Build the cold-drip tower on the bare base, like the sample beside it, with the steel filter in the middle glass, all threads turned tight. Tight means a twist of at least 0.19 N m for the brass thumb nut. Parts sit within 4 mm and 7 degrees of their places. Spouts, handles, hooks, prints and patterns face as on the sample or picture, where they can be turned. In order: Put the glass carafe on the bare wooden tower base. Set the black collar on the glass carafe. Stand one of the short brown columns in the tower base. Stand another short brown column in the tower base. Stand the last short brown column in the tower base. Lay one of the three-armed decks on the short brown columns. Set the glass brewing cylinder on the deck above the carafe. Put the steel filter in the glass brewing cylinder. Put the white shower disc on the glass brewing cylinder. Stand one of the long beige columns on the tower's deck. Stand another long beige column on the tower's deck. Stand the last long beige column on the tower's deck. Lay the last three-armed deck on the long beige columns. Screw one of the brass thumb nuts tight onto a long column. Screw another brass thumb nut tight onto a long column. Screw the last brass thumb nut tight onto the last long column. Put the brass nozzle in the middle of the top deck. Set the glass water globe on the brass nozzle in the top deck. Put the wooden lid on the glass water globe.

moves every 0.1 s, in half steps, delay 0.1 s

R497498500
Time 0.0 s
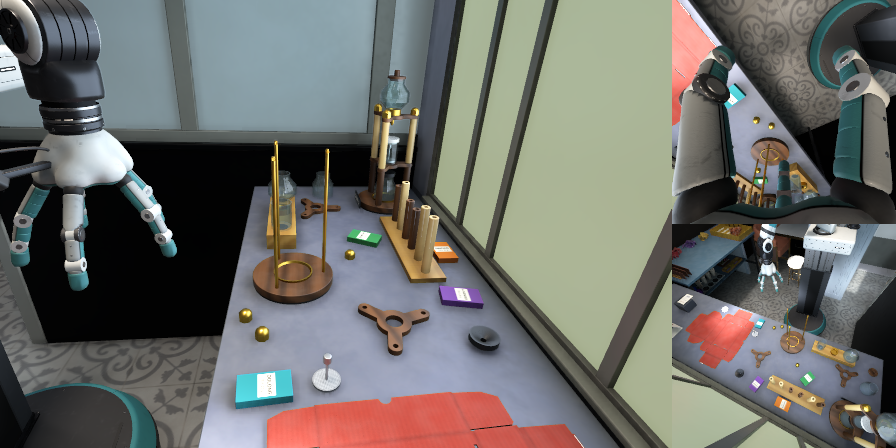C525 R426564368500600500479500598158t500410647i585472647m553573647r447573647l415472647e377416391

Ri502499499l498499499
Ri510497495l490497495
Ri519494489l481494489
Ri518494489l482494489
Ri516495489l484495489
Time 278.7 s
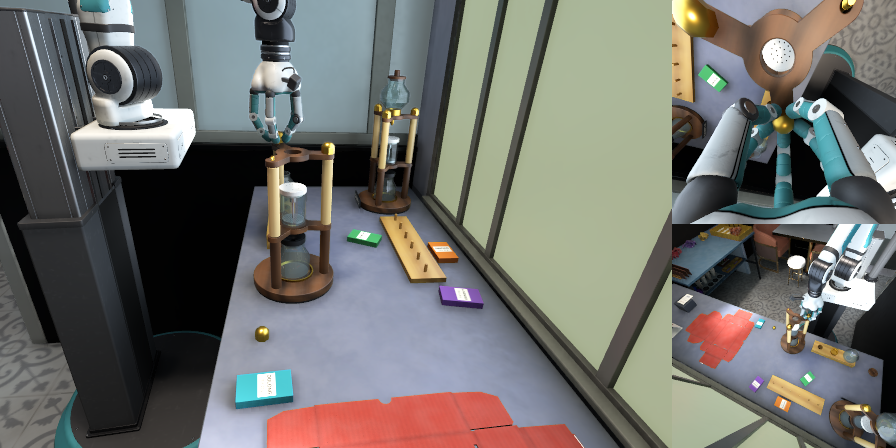C525 R472549464501600499410501544021t500481647i517493646m511515647r489515646l482494646e385434480

R499500499500588500500t500518490i483504491m486480485r514481486l515507492
R497500500500606500500m485480485
R497500500501608499500
R497500500501608499500i483504490r514481485
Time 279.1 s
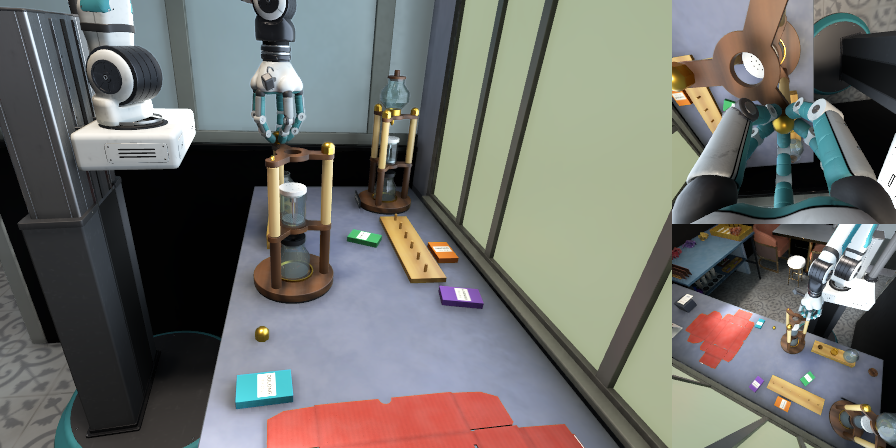C525 R472549464500600499451501587021t500481647i517493646m511515647r489515646l482494646e385434480

R497500500501608499500
R499500499500608500500
R499500499500608500500
R499500499501608499500
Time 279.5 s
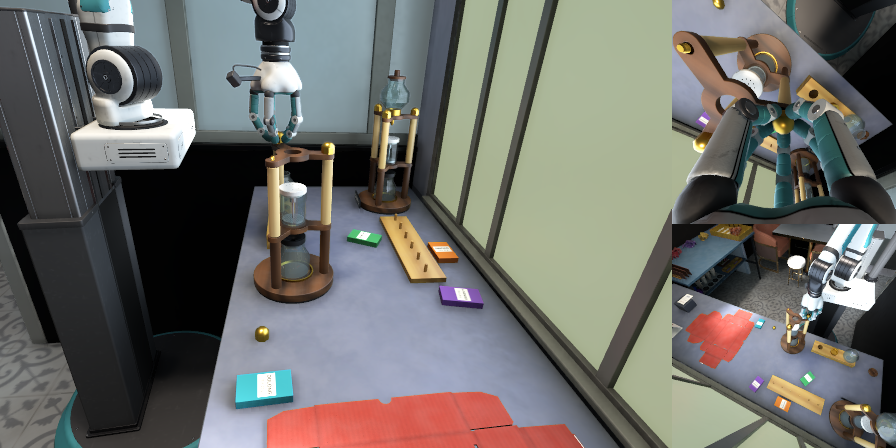C525 R472549465500600499538501593021t500482647i517494646m511515647r489515646l482494646e385434480

R499500499501608499500
R499500499501608499500
R499500499500608500500
R499500499500608500500
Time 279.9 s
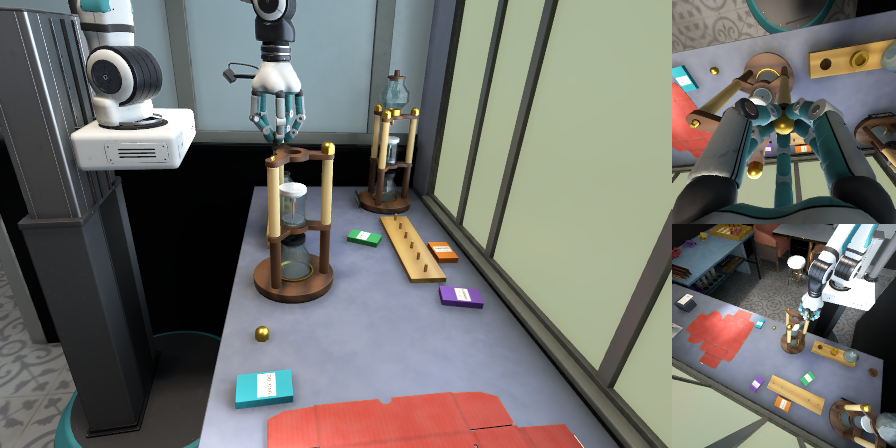C525 R472549465500600499593500538021t500482647i517494646m511515647r489515646l482494646e386434480

R499500499501608499500
R499500499500608497500
R499500499499608499500
R499500499500608500500
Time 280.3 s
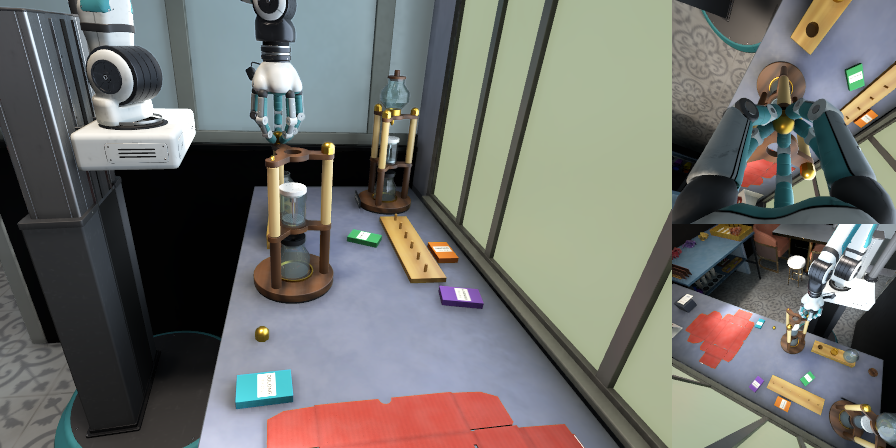C525 R472549465500600499592499460021t500482647i517494646m511515647r489515646l482494646e386434480

R499498499501608499500t500518489i484504491m484481485r514480485
R499498499500608497500
R499500499499608499500
R499500499500606500500
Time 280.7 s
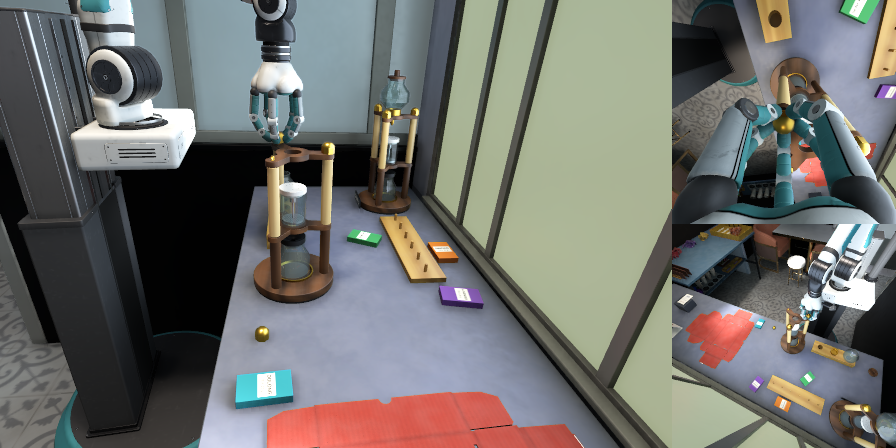C525 R472549465500600499536499407021t500482646i517494646m511515647r489515646l482494646e386434480

R499498499501606499500
R499498499500608497500
R499500499499608499500
R499500499500608500500
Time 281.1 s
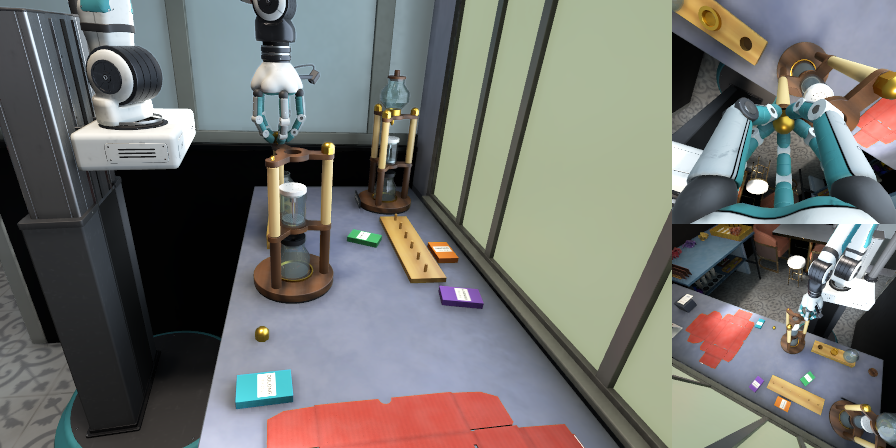C525 R472549464501600499469499405021t500482646i517494646m511515647r489515646l482494646e386434480

R499498499500608500500
R499498499500608500500
R497500500500608500500
R497500500500608497500
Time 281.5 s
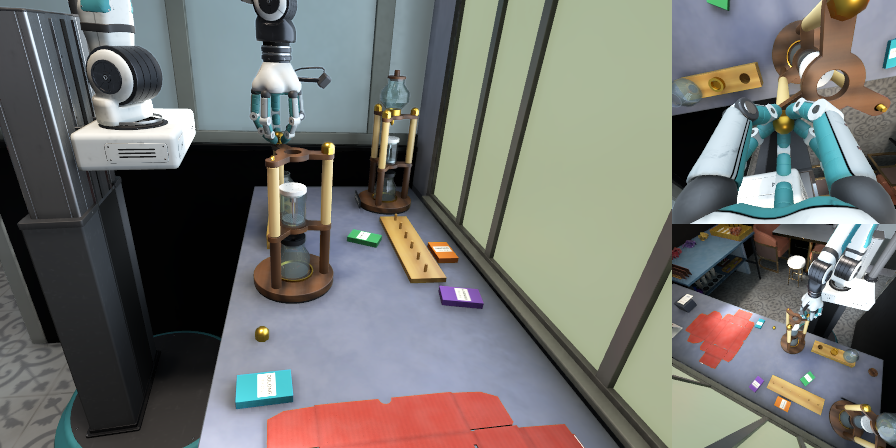C525 R472549464500600499406500465021t500482646i517494646m511515647r489515646l482494646e386434480

R497498500499580499500
R499498499500538500500
hold
hold
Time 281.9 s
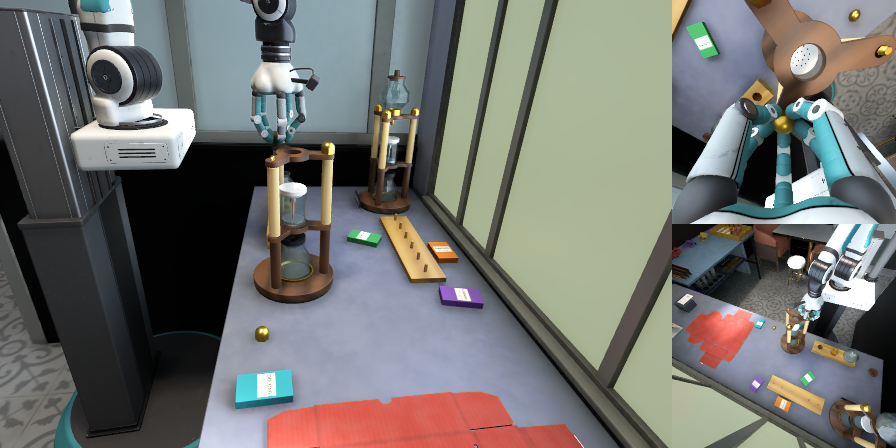C525 R472549464500600499400500501021t500482646i517494646m511515647r489515646l482493646e386434480

R497500500t500513493i489502495m489486490r510485490l510505495
R497500500500496500500t500504499i497501499m497496498r503496498l503502499
R497500500500484500500t500499500i501500500m500501500r500501500l499500500
R499500501500466500500r500501500
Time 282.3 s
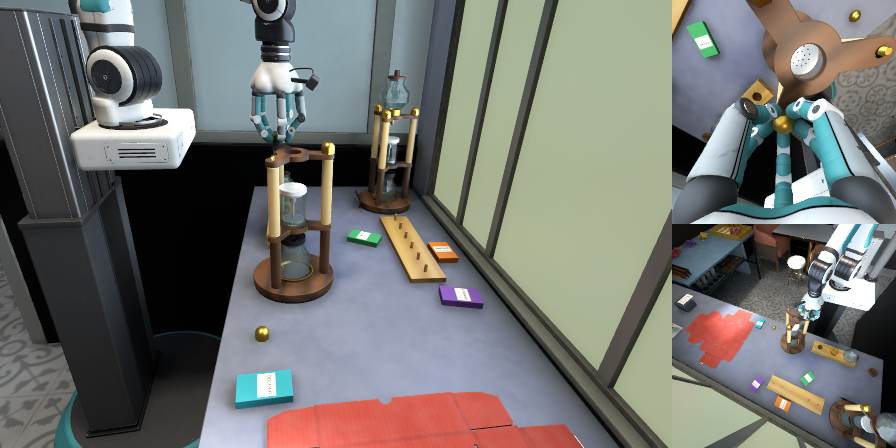C525 R472549464501600499400501496023t500480647i519493647m512516647r488515647l481493647e385434480

R499500501500436500500t500500499i500500499m500500499r500501499
R499500499500410503500t500500499i500500499m500500499r500501499l499500499
R499500499500398503500t500497499i502499499m502502499r498503499l496499499
R500500500500394500500t500494500i505497500m504506500r496505501l493499500
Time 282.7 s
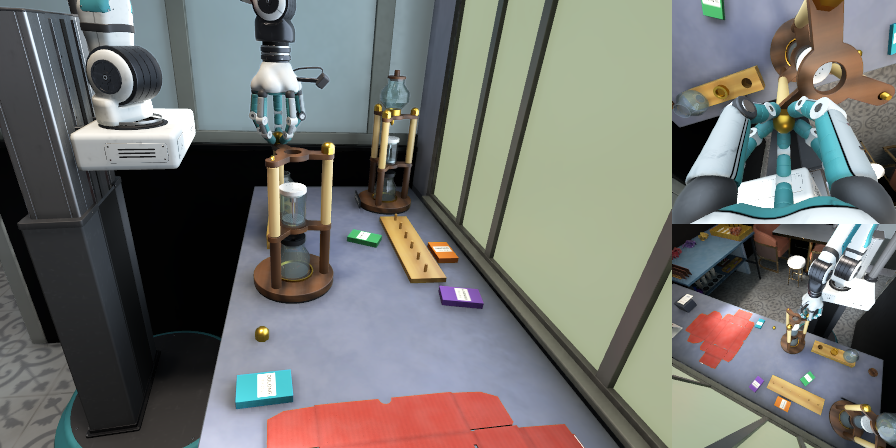C525 R472549464500600499419499441026t500479646i520494646m512517646r488517646l480492646e386434480

R499498499500394500500t500494500i506497500m504505500r497505501
R499498499500394500500t500496500m502503500l497500501
R499498499500394500500t500499500i502500500
R499500499501394501500
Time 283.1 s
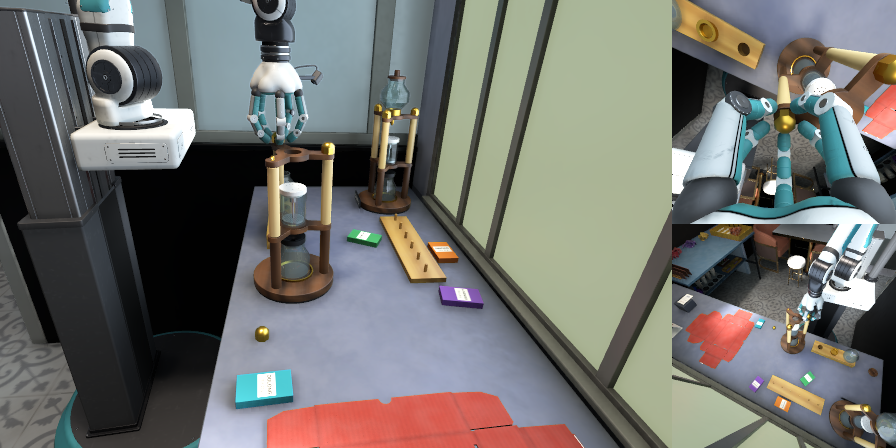C525 R472549465501600499484499401037t500473646i526491646m516521646r485521647l475492646e385434480

R499500499500394503500
R501498499500396500500
R501498499500396500500
R499498499500394500500
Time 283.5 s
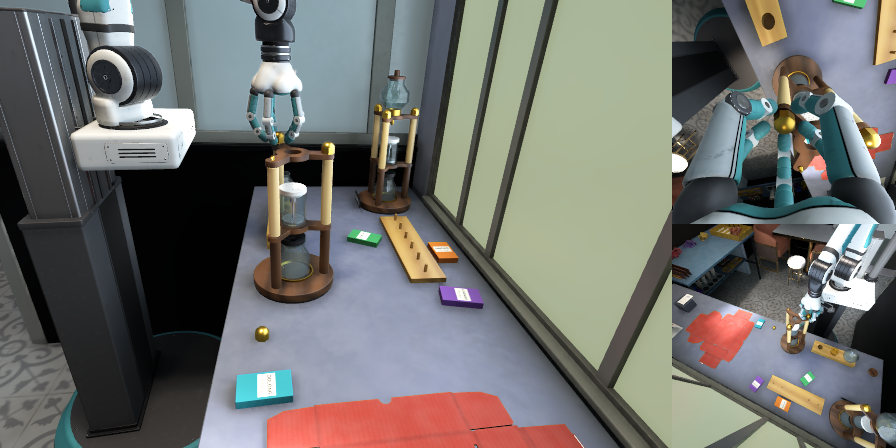C525 R472549465501600499549499413037t500473646i526491646m516521646r485521647l475492647e385434480

R499500499499394501500
R499500499499394501500
R499500499501394501500
R499498499501394501500
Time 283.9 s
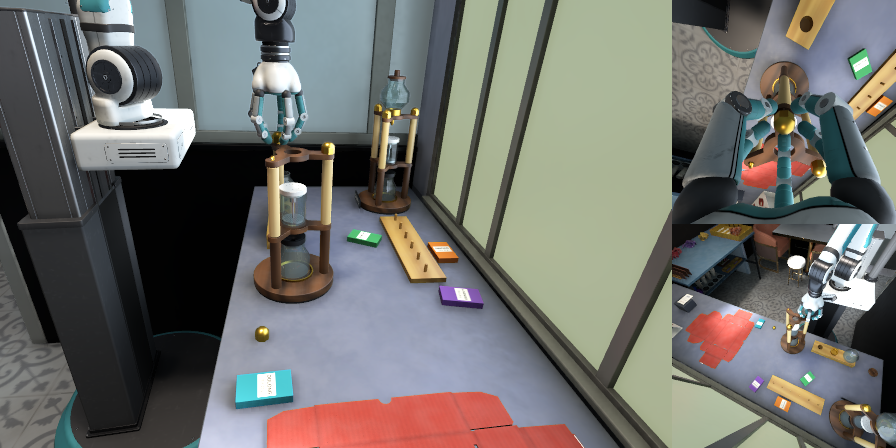C525 R472549465500600499596499473037t500473646i526491646m516521646r485522647l475492647e385434480

R500498497500396500500
R500498500500396500500
R500500500499394501500
R499500499499394501500
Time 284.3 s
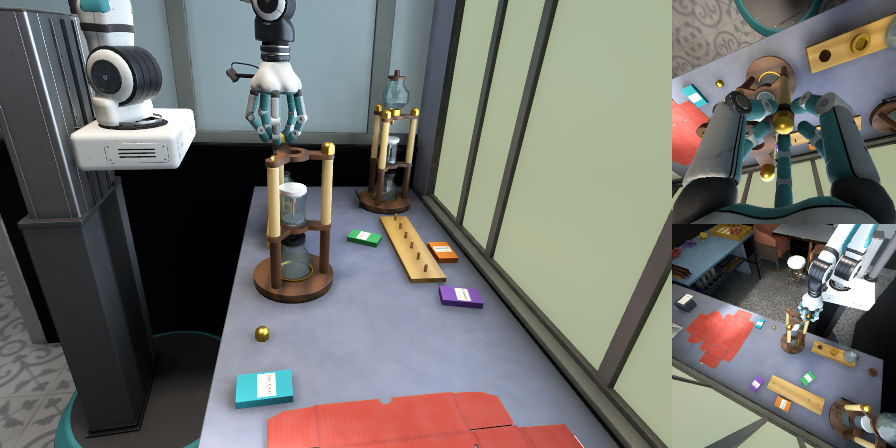C525 R472549465500600499583500556037t500473646i526491646m516521646r485522647l475492647e385434480

R499500499500394500500
R499498499500394500500
R499498499500394500500
R499498499499396501500
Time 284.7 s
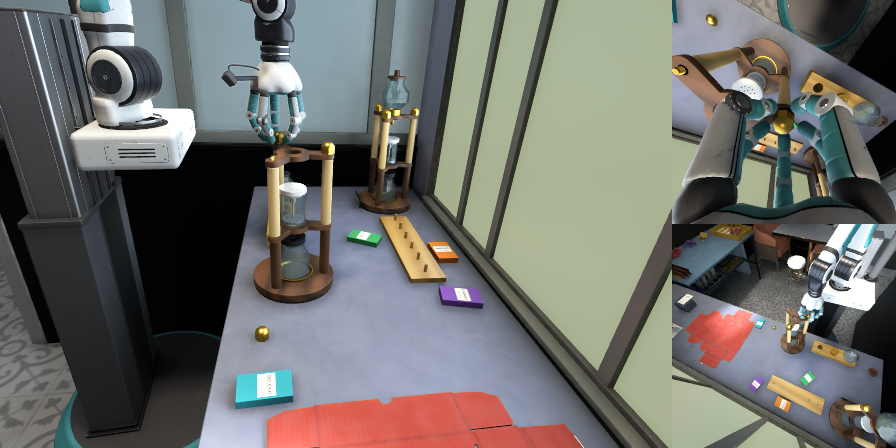C525 R472549465501600499519501598037t500473646i526491646m516521646r485522647l475492647e385434480

R499500499499396501500
R501500499500394500500
R501498499501394501500
R499498499500394500500
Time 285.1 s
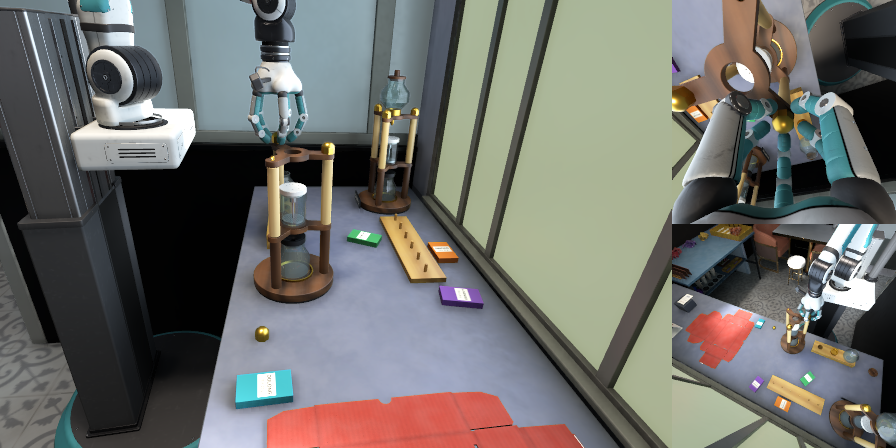C525 R472549465500600499445501583037t500473646i526491646m516521646r485522647l475492647e385434480

R499500499500394500500
R499500499499404501500
R499498499499442501500
R499498499500480500500
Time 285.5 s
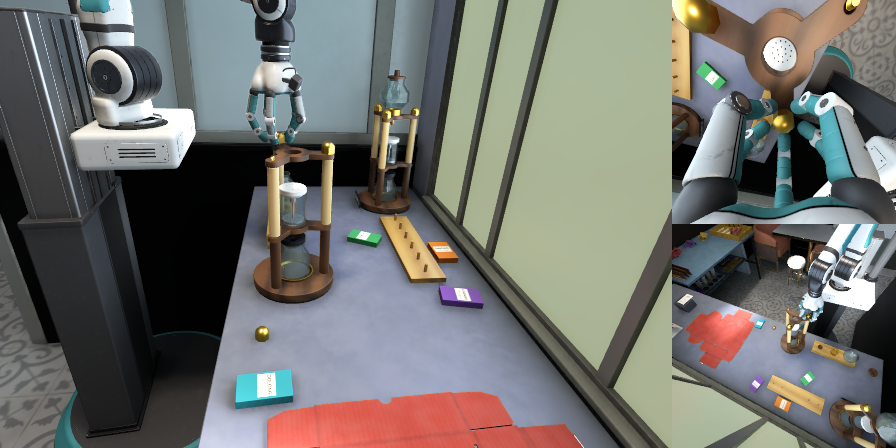C525 R472549465500600499407501536037t500473646i526491646m516521646r485522647l475492647e385434480

hold
hold
R501500499500504500500t500502500i498501500m499499500r502498499l502501500
R501500499500508500500t500505500i496502500m498497500r503495499l505502500
